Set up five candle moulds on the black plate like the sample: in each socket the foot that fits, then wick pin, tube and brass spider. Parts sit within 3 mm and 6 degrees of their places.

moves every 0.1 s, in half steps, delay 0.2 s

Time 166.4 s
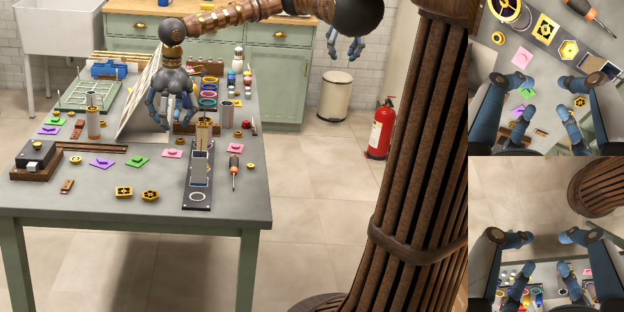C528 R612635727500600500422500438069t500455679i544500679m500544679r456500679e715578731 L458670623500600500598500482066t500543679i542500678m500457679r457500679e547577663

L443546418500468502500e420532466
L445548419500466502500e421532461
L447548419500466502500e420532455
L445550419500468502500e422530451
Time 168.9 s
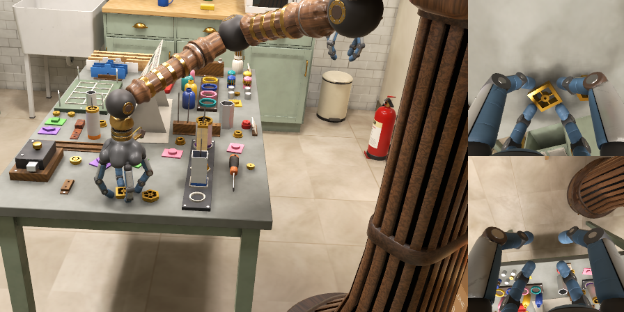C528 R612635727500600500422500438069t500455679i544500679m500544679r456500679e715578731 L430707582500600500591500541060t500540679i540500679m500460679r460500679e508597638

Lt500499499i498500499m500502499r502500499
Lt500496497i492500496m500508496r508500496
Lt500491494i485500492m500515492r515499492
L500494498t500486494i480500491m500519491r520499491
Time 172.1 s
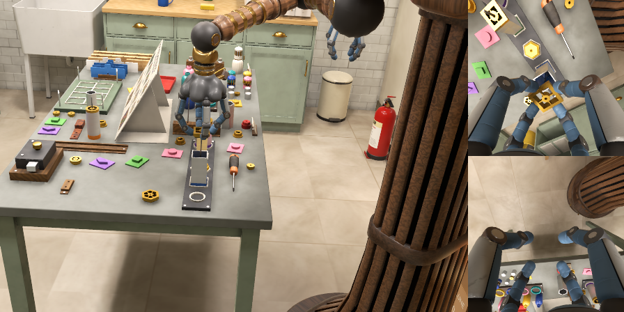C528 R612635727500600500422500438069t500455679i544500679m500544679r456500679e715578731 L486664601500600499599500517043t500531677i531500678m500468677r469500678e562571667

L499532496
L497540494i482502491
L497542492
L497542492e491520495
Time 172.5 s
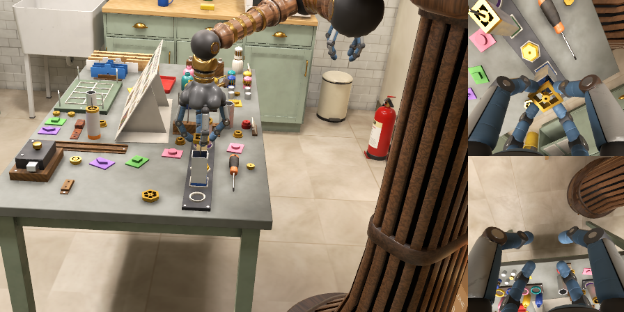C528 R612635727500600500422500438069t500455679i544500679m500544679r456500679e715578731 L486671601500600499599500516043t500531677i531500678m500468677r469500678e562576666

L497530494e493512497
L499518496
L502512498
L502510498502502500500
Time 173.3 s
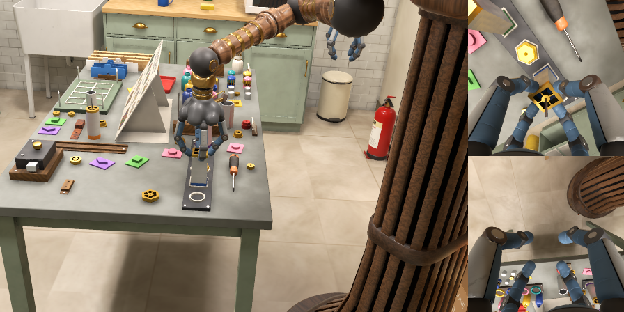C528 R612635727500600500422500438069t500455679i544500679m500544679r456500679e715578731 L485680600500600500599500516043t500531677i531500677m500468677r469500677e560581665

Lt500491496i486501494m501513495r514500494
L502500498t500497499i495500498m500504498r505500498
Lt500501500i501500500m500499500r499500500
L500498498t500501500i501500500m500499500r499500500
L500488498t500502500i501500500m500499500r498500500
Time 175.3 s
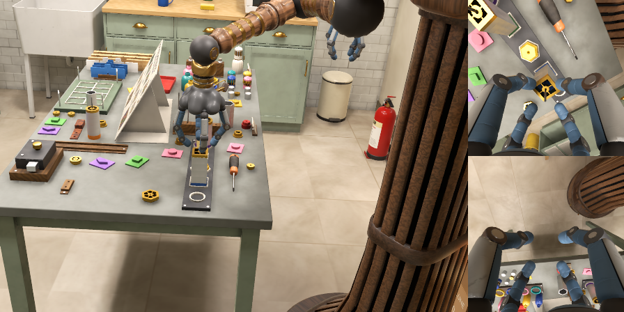C528 R612635727500600500422500438069t500455679i544500679m500544679r456500679e715578731 L485671600500600500599500516056t500538679i538500679m500462679r462500679e561576666

L500472498t500495500i495500500m500505500r506500500
L500442502t500489500i489500500m500511500r511500500e507458507
L498422516500498500500t500488500i488500500m500511500r512500500e518442509
L495416533500496500500t500488500i488500500m500512500r513500500e526436508
L491426558500494500500t500499500i498500499m500502499r503500499
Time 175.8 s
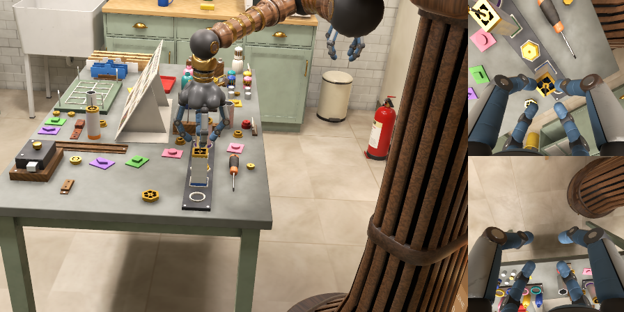C528 R612635727500600500422500438069t500455679i544500679m500544679r456500679e715578731 L485663601500600500599500516042t500530679i532500679m500468679r469500679e562568667

L488444579500490498500t500494497i491500496m500509496r510500495
L486468593500488498500t500496500i496500500m500504500r505500500
L484486597500488500500t500497501i497500501m500502501r503500501
L485502599500490500500t500498502i499500502m500501502r500500502e530492499
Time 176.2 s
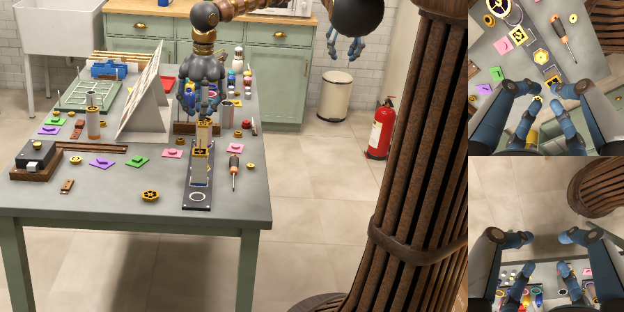C528 R612635727500600500422500438069t500455679i544500679m500544679r456500679e715578731 L483648615500600500598500522025t500522677i522500677m500478677r479500677e571558668

L485510599502490500500t500498499i496500498m500504498r504500498e522496501
L485516599502488502500t500492496i488500494m500512494r512500494e516504500
L484518597502488502500t500498499i498500499m500501499r501500499e508510499
L486518597502490500500t500502501i503500502m500498502r496500502e502510500
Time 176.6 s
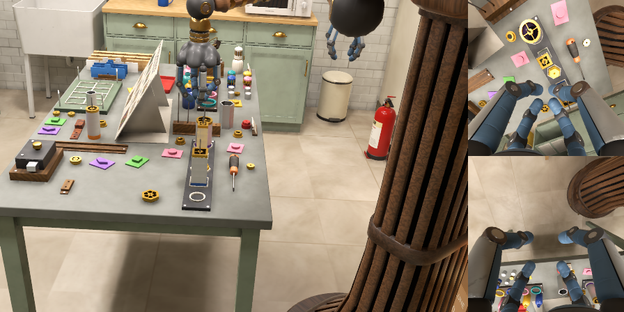C528 R612635727500600500422500438069t500455679i544500679m500544679r456500679e715578731 L479650641500600499595500531015t500517677i517500677m500483676r484500677e577558668

L486518597502490500500m500495504e500514500
L484518597502488502500i503500502e496514501
Re500502500 L484520597502488502500e488516502
L486520597502490500500e480520499
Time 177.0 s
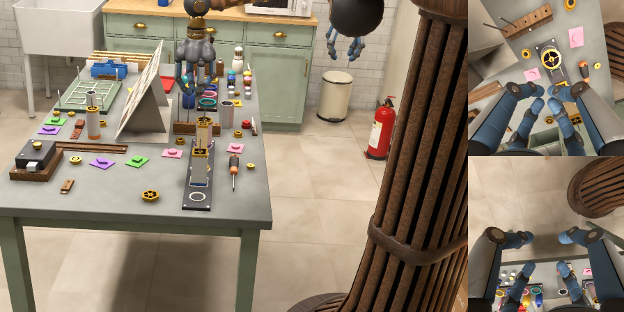C528 R612635727500600500422500438069t500455679i544500679m500544679r456500679e715578732 L476653660500600499592500538018t500519678i519500678m500481679r481500678e577560668

L486522597502490502500e476516500
L485530591502488502500
L485530587504490501500
L489532564504494499500
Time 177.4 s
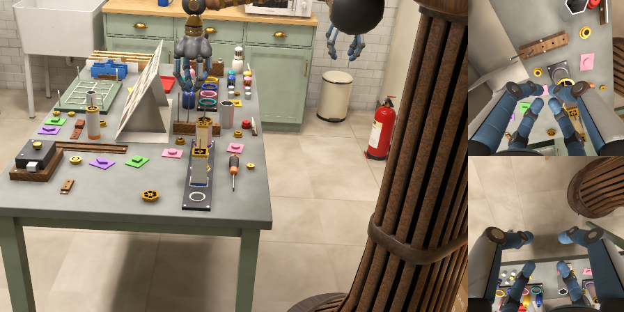C528 R612635727500600500422500438069t500455679i544500679m500544679r456500679e715578731 L473659682500600499589501546019t500519678i519500679m500480679r481500678e572564668

L494532537502496500500
L496520515
hold
hold
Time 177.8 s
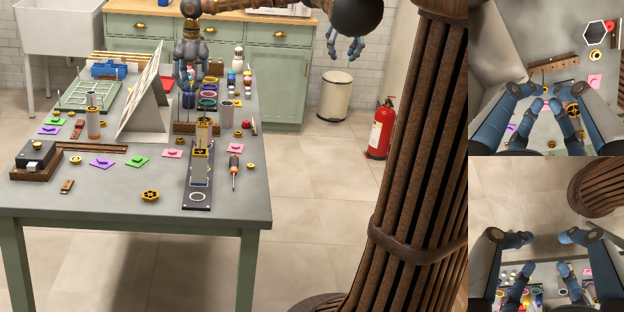C528 R612635727500600500422500438069t500455679i544500679m500544679r456500679e715578731 L471665695501600498586500551019t500519678i519500679m500480679r481500678e568569668

hold
hold
L499500496
L497506496502498500500
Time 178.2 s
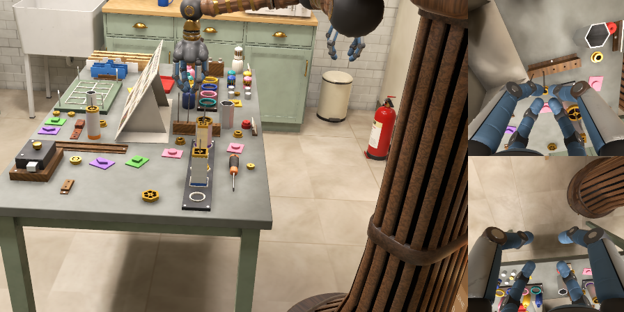C528 R612635727500600500422500438069t500455679i544500679m500544679r456500679e715578731 L471666695500600499586500550019t500519678i519500679m500480679r481500678e568569668

L496516499
L496524499e485516496
L496528499e487518496
L498526498e486514498
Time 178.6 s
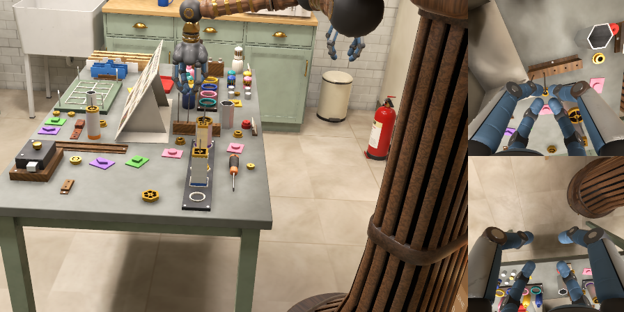C528 R612635727500600500422500438069t500455679i544500679m500544679r456500679e715577731 L470670696500600500586500551019t500519678i519500679m500480679r481500678e567571667

L499520496
L500510498
hold
hold
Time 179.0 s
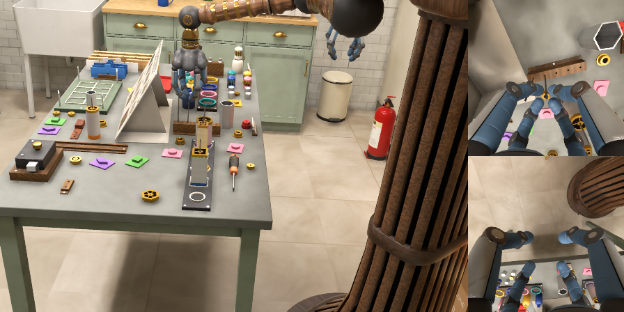C528 R612635727500600500422500438069t500455679i544500679m500544679r456500679e715578731 L470674696500600500586500551019t500519678i519500679m500480679r481500678e565573667

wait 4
L500496498
hold
hold
hold
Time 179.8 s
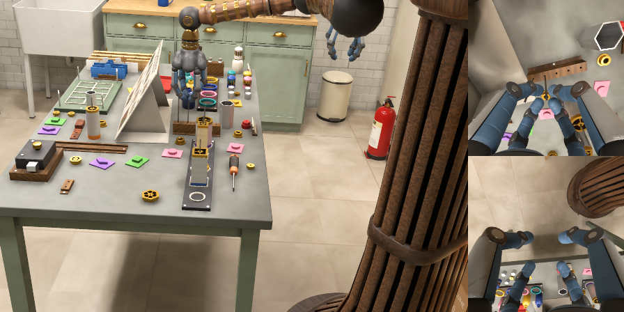C528 R612635727500600500422500438069t500455679i544500679m500544679r456500679e715578731 L470673696500600500586500551019t500519678i519500679m500480679r481500678e565573667

Lt500496500i495500500m500505500r504500500
hold
Lt500496500i495500500m500506500r505500500
Lt500496500i495500500m500506499r505500500
Lt500496500i495500500m500506499r505500500
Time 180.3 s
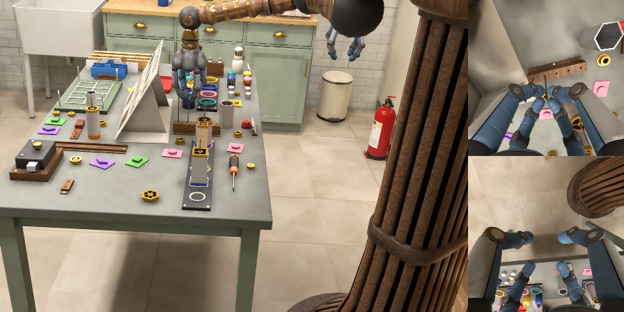C528 R612635727500600500422500438069t500455679i544500679m500544679r456500679e715578731 L470674696500600500586500551010t500515679i515500679m500485679r485500679e565573667

Lt500496500i494500500m500506500r505500500
Lt500495500i494500499m500505500r506500500
Lt500495500i493500499m500506499r507500499
L499490496t500494499
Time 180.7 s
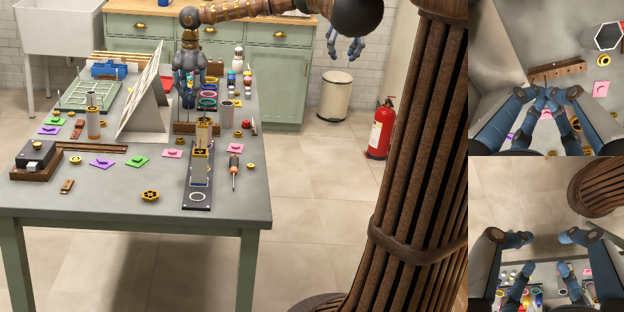C528 R612635727500600500422500438069t500455679i544500679m500544679r456500679e715578731 L470674696500600500586500551003t500512679i512500681m500489681r488500680e565573667

L499472496t500495496i490500494m501510494r509500494
L499456496t500490492i483500488m501518488r517500488
L499448496t500486490i477500484m500524484r522500484
L492448477i479500486m500522486r521499486e494472503
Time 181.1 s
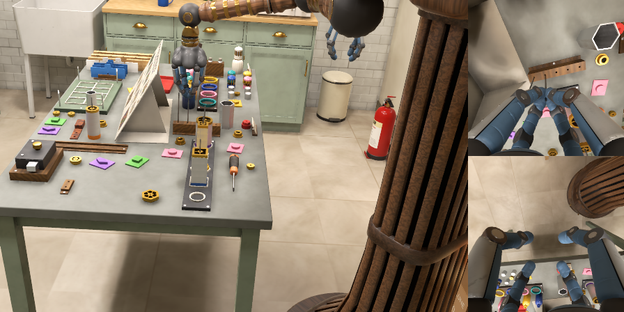C528 R612635727500600500422500438069t500455679i544500679m500544679r456500679e715578731 L469668696500600500586500551000t500510679i509500680m499491679r491501679e566570667

L480454448e488470502
L470464422t500487492r520499487e486482500
L468476406e482488499
L472486395e484492498
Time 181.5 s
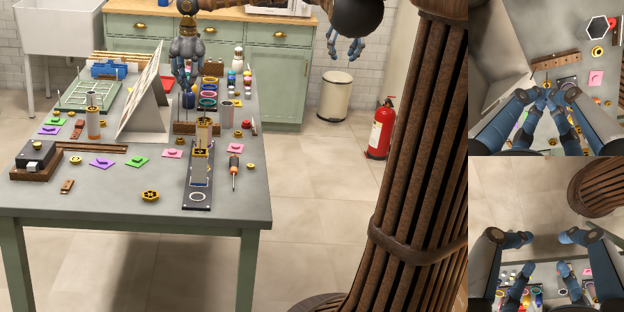C528 R612635727500600500422500438069t500455679i544500679m500544679r456500679e715578732 L466658687500600501586500551000t500509678i509500679m499492679r491501679e566564668

L480488392e484496498
L493496390e494504499
L506496392498502500500e500498500
L518500394e502502500
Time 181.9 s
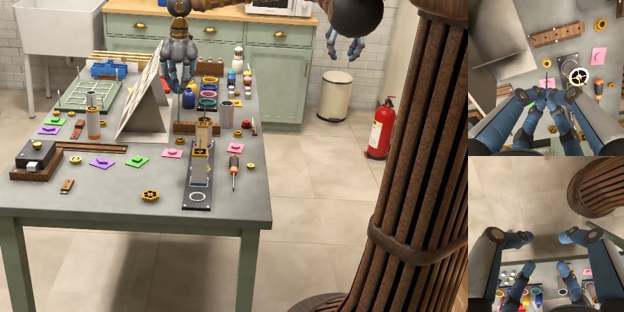C528 R612635727500600500422500438069t500455679i544500679m500544679r456500679e715578731 L462656664500600501586499551000t500509678i509500679m499492679r491501679e564562668

L529500397e508500501
L541502399
L552504403
L559504410e531508501
